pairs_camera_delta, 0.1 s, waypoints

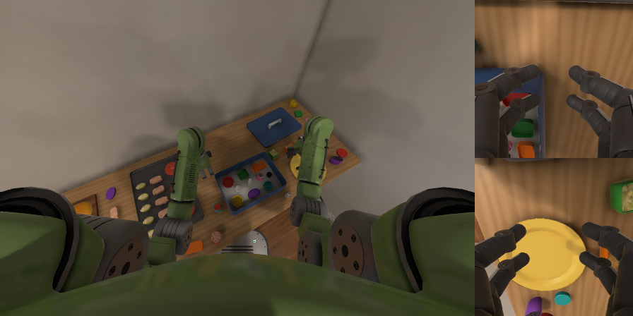R 298 14 796, 1 50 87, -43 -78 45, 58, tips 18 -37 147, 18 37 146, -18 38 146, -18 -38 146. L -153 59 765, 2 49 87, -46 -77 44, 30, tips 19 23 146, 18 -23 147, -18 -23 147, -18 23 147. Base. Head 0 60. Camera 817, 0 -49 -87

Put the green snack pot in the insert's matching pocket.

R: position x=-23 y=-19 z=+11 rotation rx=+0.5 ry=-1.4 rz=-2.6 grip=-1 thumb thumb_x=+0 thumb_y=+0 thumb_z=+0 index index_x=+0 index_y=+1 index_z=+0 middle middle_x=+0 middle_y=+1 middle_z=+0 ring ring_x=+0 ring_y=-1 ring_z=+0 | L: position x=-30 y=+0 z=+0 rotation rx=+0.4 ry=-1.0 rz=+0.6 grip=-1 thumb thumb_x=+0 thumb_y=+0 thumb_z=+0 index index_x=+0 index_y=+0 index_z=+0 middle middle_x=+0 middle_y=+0 middle_z=+0 ring ring_x=+0 ring_y=+0 ring_z=+0 | base forward=+0 left=+0 turn_left=+0.0 | head pan=-0.2 tilt=-0.1
